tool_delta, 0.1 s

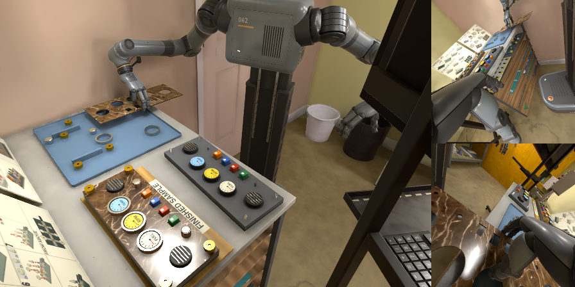R -326 612 1109, -2 100 -2, 66 -1 -75, 78, tips 17 1 124, 28 95 125, 6 97 124, -14 43 57. L 490 531 795, 0 100 0, 100 0 6, 96, tips 17 13 122, 29 -106 123, 6 -107 125, -18 -107 121. Base. Camera 1533, 1 60 80, 100 -1 0

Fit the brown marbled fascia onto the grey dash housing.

R499501482501500499485t501526499i499488501m500488500r500500500 L500500500 B500500500
